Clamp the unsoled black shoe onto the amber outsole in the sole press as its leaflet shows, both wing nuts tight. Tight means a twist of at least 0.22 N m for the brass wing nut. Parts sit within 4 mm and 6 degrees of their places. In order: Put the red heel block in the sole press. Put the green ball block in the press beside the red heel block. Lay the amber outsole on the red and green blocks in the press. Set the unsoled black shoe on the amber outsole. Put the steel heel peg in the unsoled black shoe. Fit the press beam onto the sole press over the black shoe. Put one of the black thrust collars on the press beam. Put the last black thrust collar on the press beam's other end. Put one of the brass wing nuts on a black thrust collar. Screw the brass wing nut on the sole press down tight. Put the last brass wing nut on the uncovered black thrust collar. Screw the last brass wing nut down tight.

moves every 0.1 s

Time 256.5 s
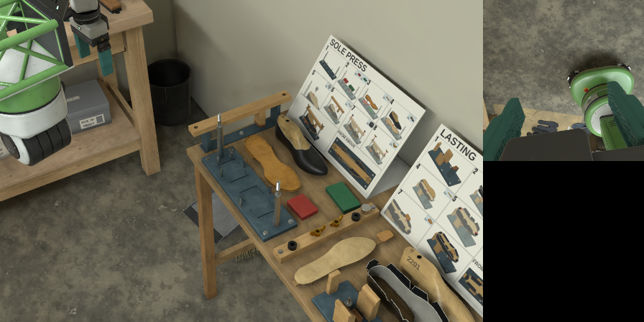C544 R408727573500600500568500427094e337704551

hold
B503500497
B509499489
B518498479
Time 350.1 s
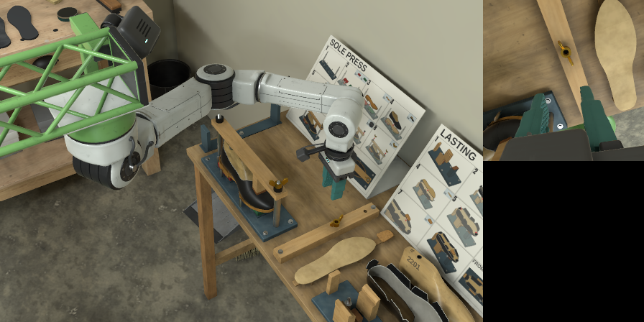C544 R557786520499600500536500407037e484732556

R514531499500481499500
R510534499500481500500e506518491
R506532499500484500500e502515494
R503525500500489499500
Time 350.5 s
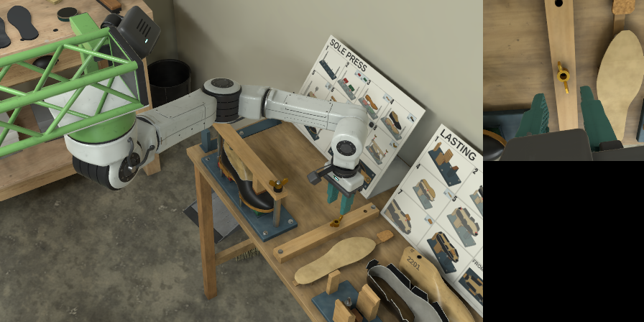C544 R562801519500600500562500422037e487740552

R501515500500493499500
R500506501
R500501500
hold
hold
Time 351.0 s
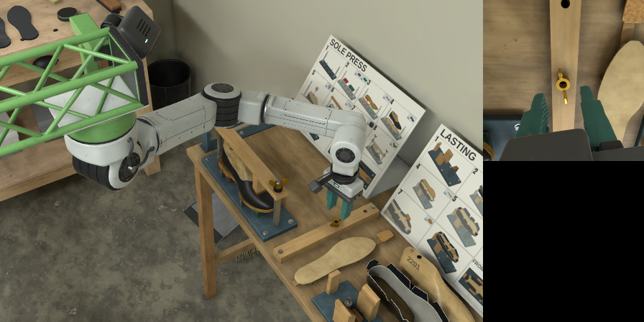C544 R563805519500600500567500426037e487742552

R500505500
R500512500
R500521500
R500525500
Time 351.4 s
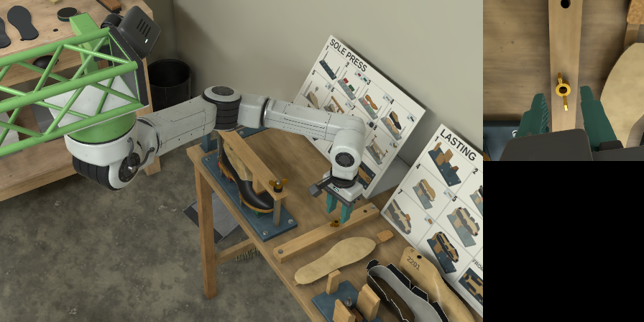C544 R563810519500600500567500426037e486745551

R499523499
R499517500
R499509500
hold
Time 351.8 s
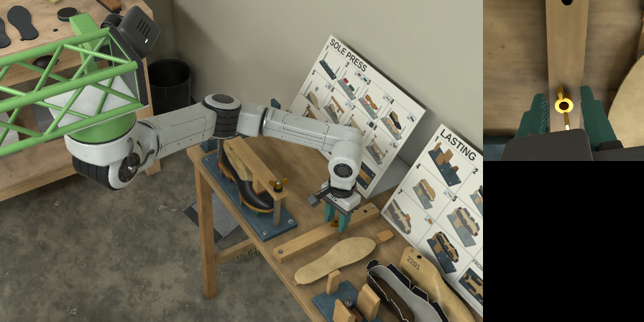C544 R563818519500600500567500426037e486749549

hold
R500499500500500500471
hold
hold
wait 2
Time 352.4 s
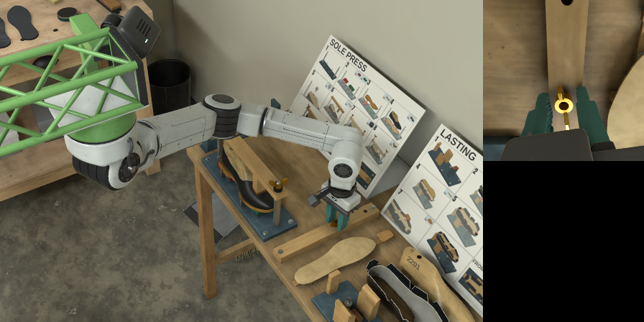C544 R563818519500600500567500426025e486749549

hold
hold
hold
R500497500
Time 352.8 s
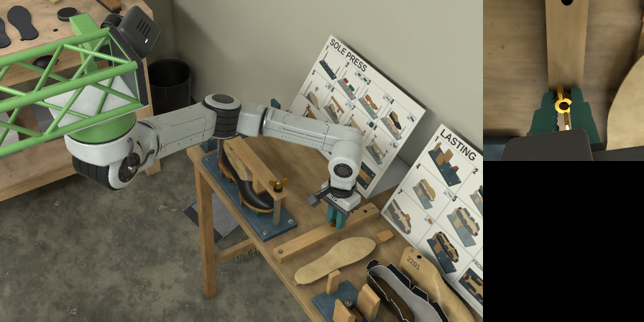C544 R563818519500600500567500426018e486749549

R500491500e502492502
R497480502
R492467507
R483460514
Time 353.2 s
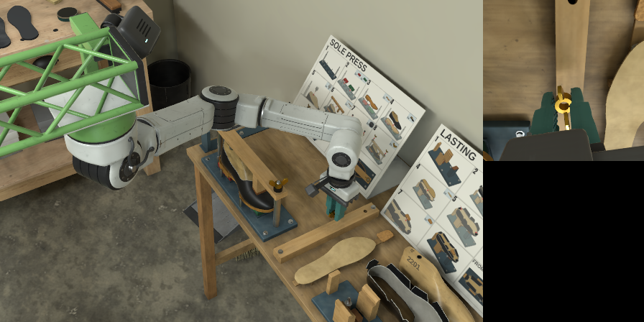C544 R560807521501600500567499426018e485745552

R475461522
R469466528500500501500e469482525
R465471531e465484524
R463475532e460486523
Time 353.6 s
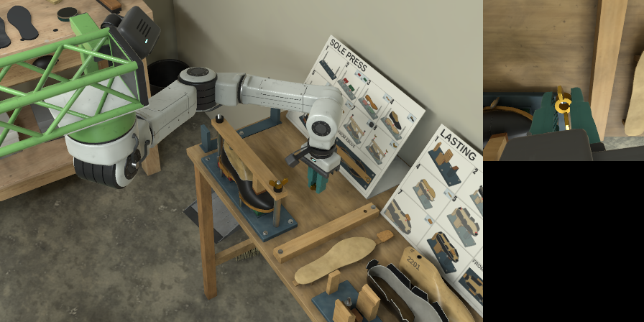C544 R547794533500600500567500426018e472738562

R462478533e459489520
R461481534e457490518
R461483534e457491515
R461483534e455490513
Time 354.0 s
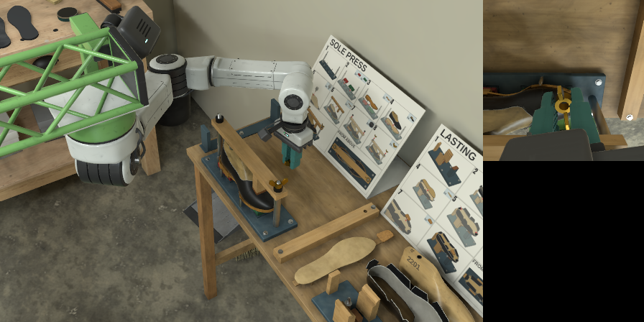C544 R530786547500600500567500425018e453733570

R461484535
R460485535
R460485535
R461485535
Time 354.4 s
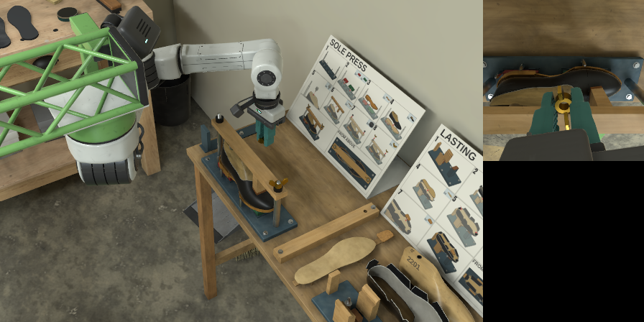C544 R513779562500600500567500426018e434731573

R461485535e460501499
R460486535e461504497
R460486535e462502496
R461486534e466501495
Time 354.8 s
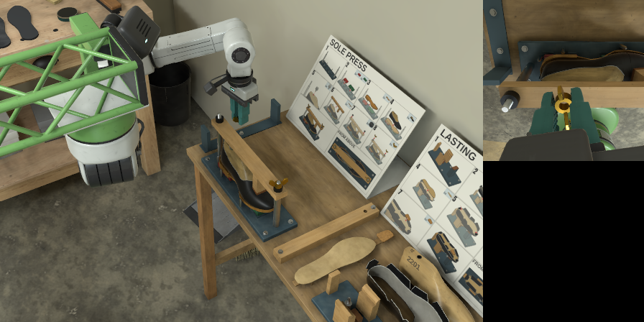C544 R496773576500600500567500426018e417731571

R462485533
R468488528
R477492520e484501496
R488495511e493502498
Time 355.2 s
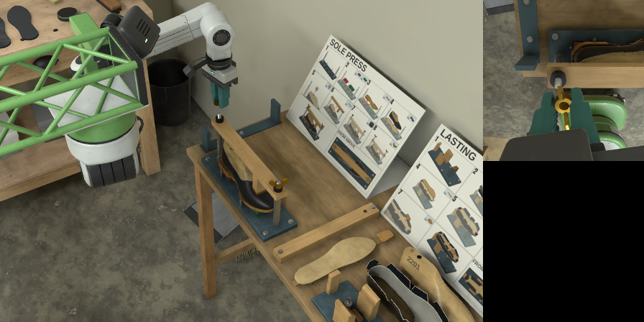C544 R484769586500600500567500425018e406731569

R495498505e497502499
hold
hold
hold
R501505499e499498500
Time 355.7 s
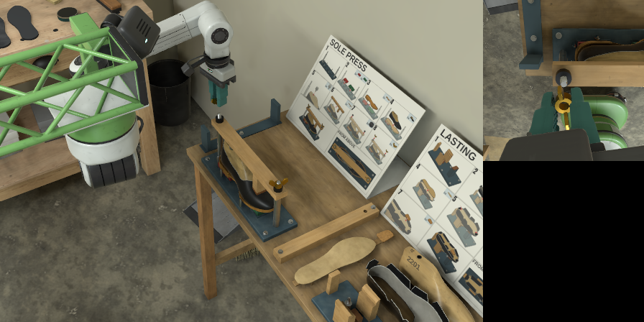C544 R483769587500600500567500426018e406731569

R501511499e496499499
R500518500e496499499
R500522500e497503499
R500519500
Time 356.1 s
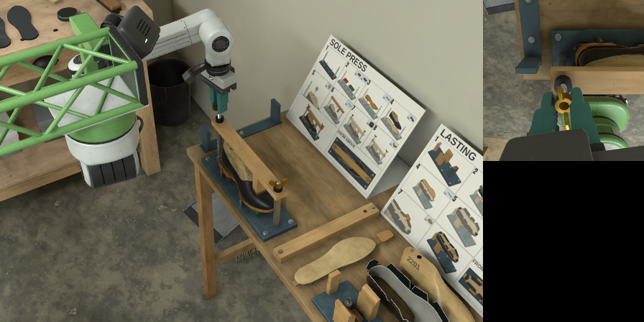C544 R483776587500600500567500426018e404731568

R500513500
R500509500
R500508500500504500500
R500504500500523500500
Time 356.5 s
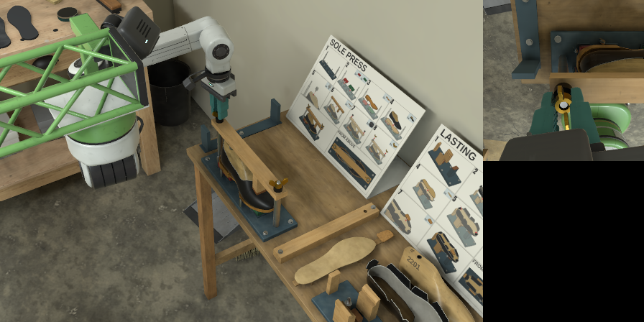C544 R483781587500600500565500424018e404734568

R500501499500544500500e498495500
R500501499500556500500
R500501499500558500500e497494500
R500501500500558500500
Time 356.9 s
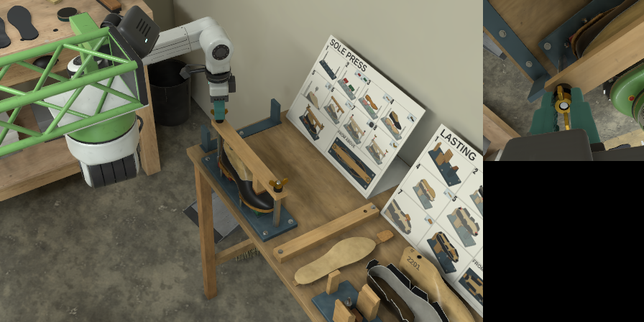C544 R483781587500600500499500400018e404732568

R500501500500558500500
R500501500500558500500
R500501500500557500500
R500501500500557500500e501502500
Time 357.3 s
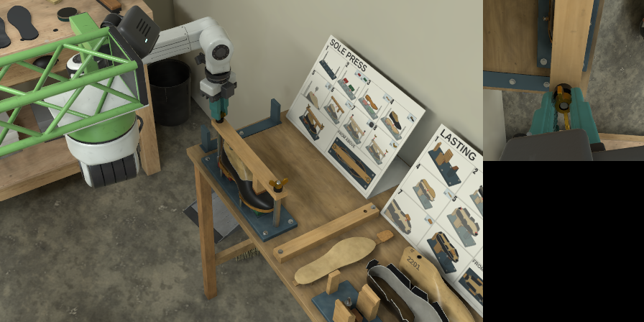C544 R483781587500600500425500434018e403731568

R500501500500558500500
R500501500500558500500
R500501500500554500500e501502500
R500500500500534500500
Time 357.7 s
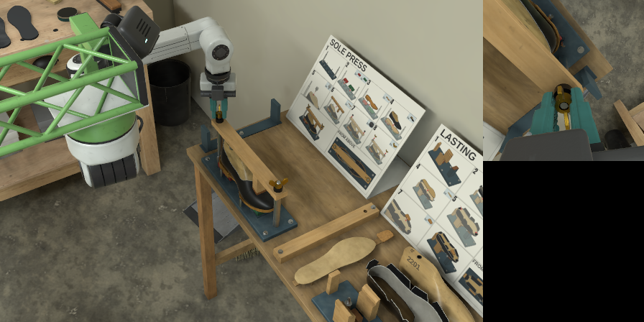C544 R483781587500600500400500510018e404731568

R500500500500513500500
hold
hold
R500500500500500500536
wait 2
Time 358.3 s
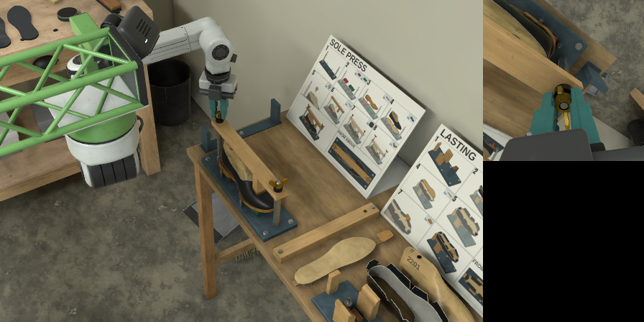C544 R483781587500600500402500521018e404731568

hold
hold
hold
hold
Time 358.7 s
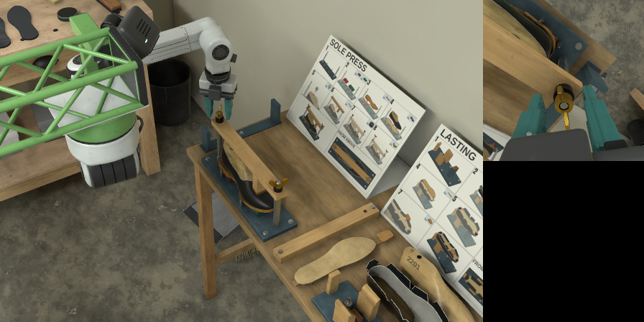C544 R483781587500600500402500521047e404731568

hold
R498500497500499500500
R489500485500493500500
R478500474500487500500
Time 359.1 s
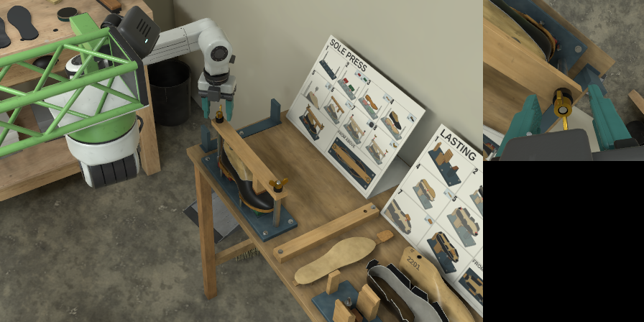C544 R481781585500600500401500517054e401732567

R472500480500483500500
R473500496500482500500
R479500516500482500500
R486500529500483500500
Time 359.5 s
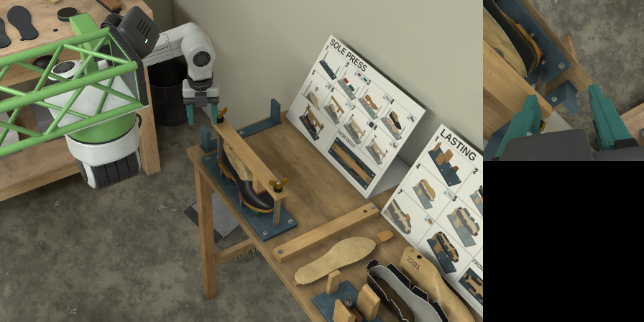C544 R471781582500600500400500492054e392735563

R500500532500483500500
R512500527500482500500
R523500510500482500500
R528500492500483500500e523499509
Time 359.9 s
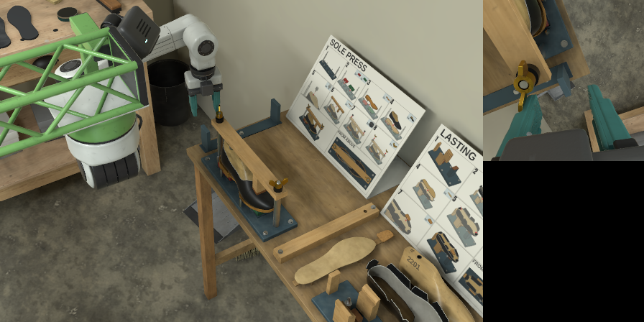C544 R474781592500600500406500467053e397735565

R528500474501483500500e518502506
R522499463501483500500e511498504
R509500461500483500500e501490502
R495500468500483500500e490494498
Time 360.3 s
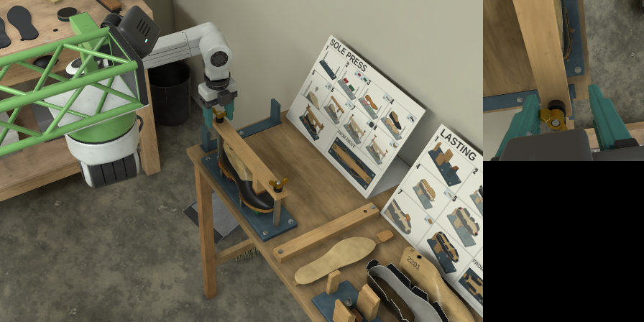C544 R483781579500600501417500444054e402733567

R481500483499482500500e480501493
R473500498499482499500
R472500515500482500500
R479499525500483500500
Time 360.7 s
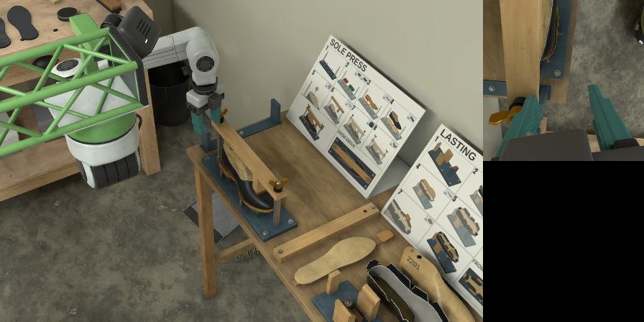C544 R474781577500600500434501425054e393734564

R495499527500483500500
R512500522500483500500
R529500510500483500500
R538500498500482500500e535498513
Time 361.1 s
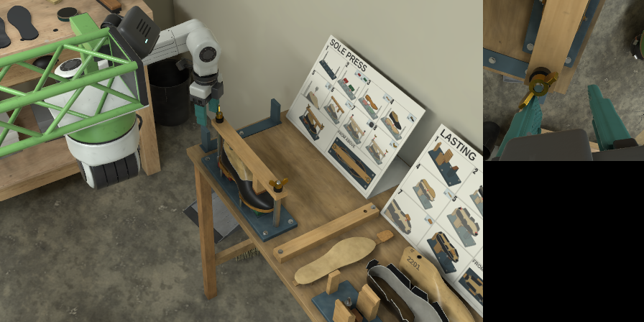C544 R475781586500600500452500412053e398734566

R539500485500482500500
R532500475500483500500
R514500472501483500500
R495500475501483500500e492495499
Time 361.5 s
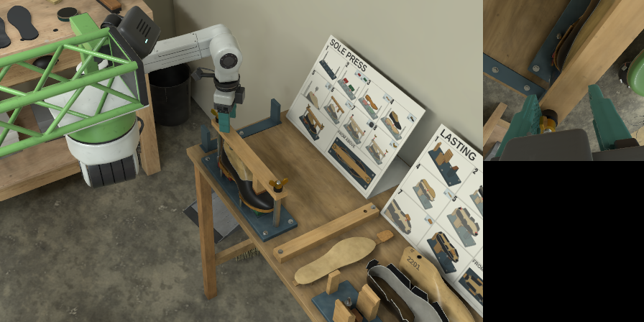C544 R489782578500600500480500402055e408735569

R478500484500483499500e476487495
R468500494499483499500e467494490
R469500507499482500500e472500490
R478500518499482500500e482501493
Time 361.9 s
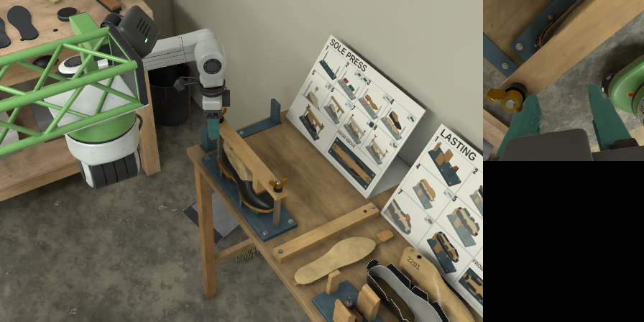C544 R479782575500600500505500400054e397732566

R498500525500483500500
R516500527500483500500
R533500522500482500500
R541500513500482500500
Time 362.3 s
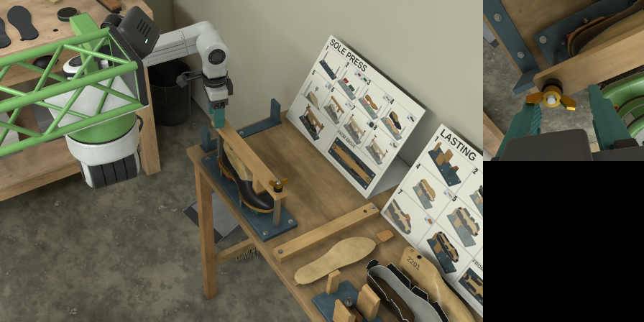C544 R483782585500600500531500405054e403733568

R538500498501483500500e535499509
R528500486501483500500e523500505
R509499476500483500500e506502501
R493500472500483500500e489506497
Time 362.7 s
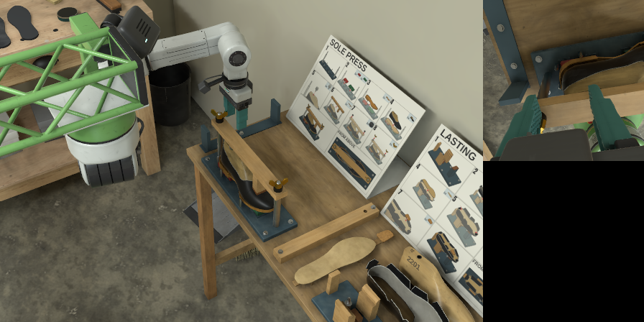C544 R495782581500600500554500416054e413733571

R478500477500483500500e477506494
R471500487500483500500
R473500503500482500500
R482500519500482500500
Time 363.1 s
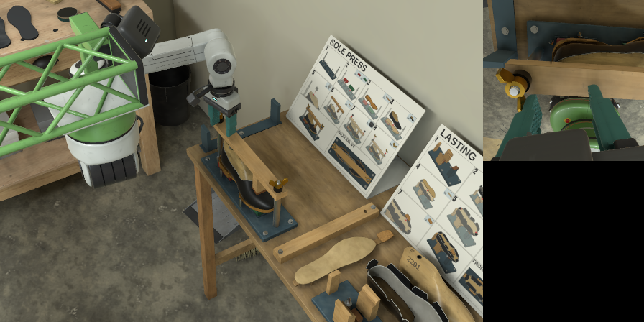C544 R486782575500600501571500430054e404735567

R497500532499483500500
R509499536499483500500
R505499523500482500500e508497503
R495500507501484500500e495499499
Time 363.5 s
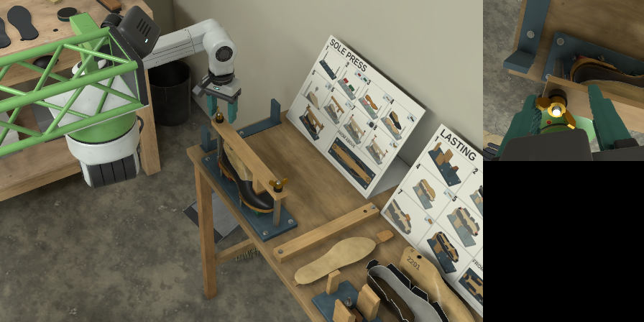C544 R485782588500600499588500453054e406735568

R493500499501490500500e493500498
hold
hold
hold
R500499499500500500460
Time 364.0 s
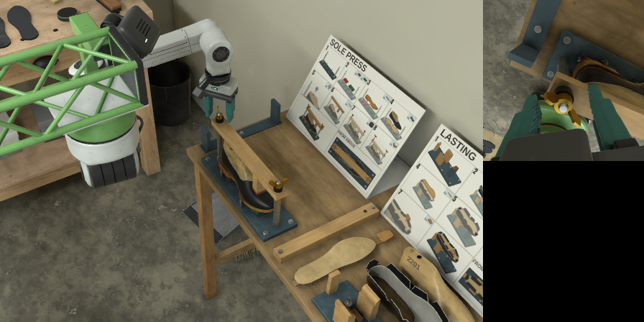C544 R483782587500600500592500461054e404735568

R500499499500500500460
R500500500500500500460
R500500500500500500460
R500500500500500500465
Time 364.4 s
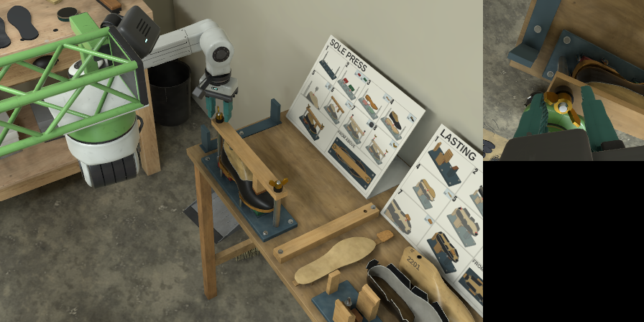C544 R483782587500600500592500462035e404735568

hold
hold
hold
hold
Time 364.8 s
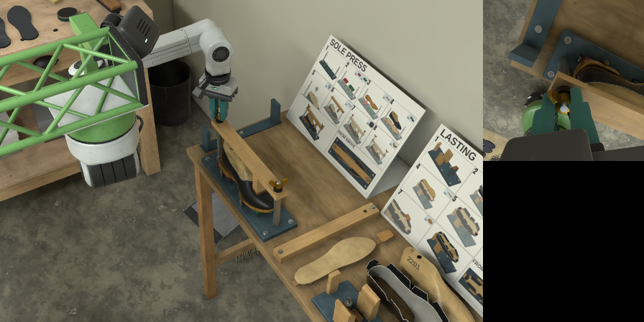C544 R483782587500600500592500462017e404735568

hold
R501499499500511500500
R501499499500530500500
R501499499500543500500e499494501
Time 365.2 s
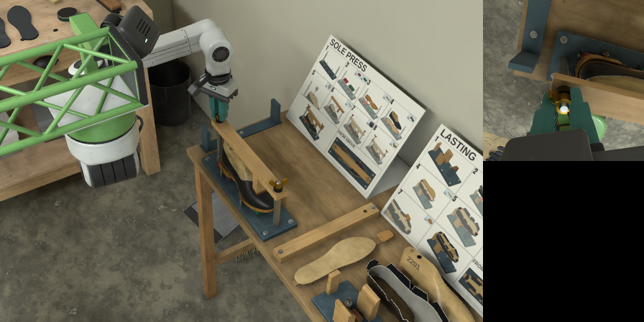C544 R483782587500600500579500438017e404735568

R501499499500548500500
R500499499500549500500
R500499499500549500500e500492501
R500499499500544500500
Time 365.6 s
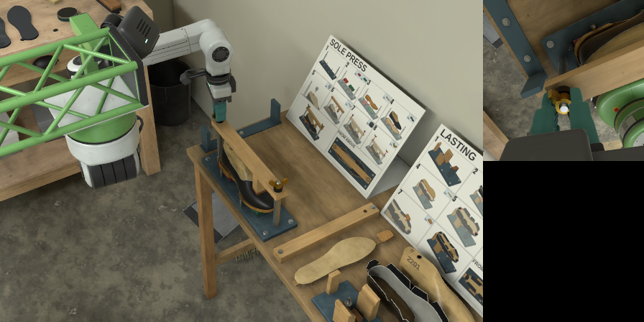C544 R483782587500600500529500404017e403732568

R501499499500536500500
R501499499500525500500
hold
hold
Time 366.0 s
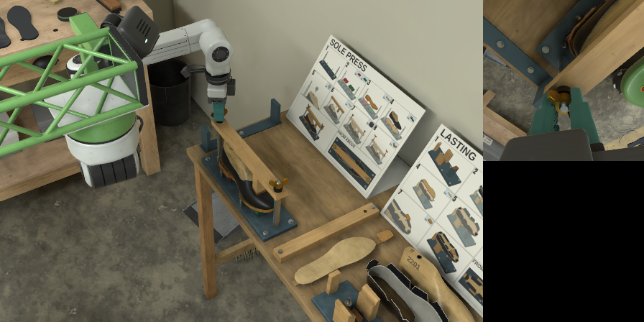C544 R483782587500600500494500400017e403731568

R501499500500502500500
hold
hold
R501499500500502500517
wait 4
